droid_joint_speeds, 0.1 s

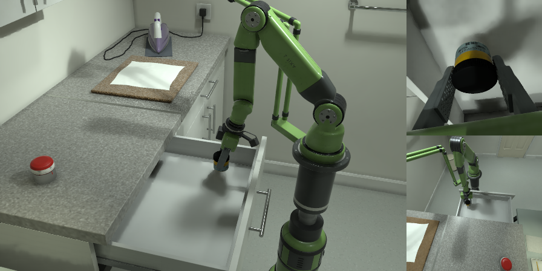R joints 53 40 142 -8 -20 2, 202 -242 58, 21 -17 -96, 60 80 -1, 53. Camera 784 638 844, -42 -73 -54, -87 50 0

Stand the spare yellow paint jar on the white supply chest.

[-0.16, -0.44, -0.27, 0.06, 0.81, -0.17, 0.58]
